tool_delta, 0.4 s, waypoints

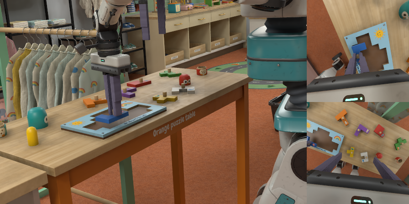R -10 204 1561, 0 100 0, 40 0 92, 128. L -136 376 1241, 0 100 0, -66 0 75, 12. Camera 430, -2 28 96, 100 7 0

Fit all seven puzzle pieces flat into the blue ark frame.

R500500500 L500500505500500499488
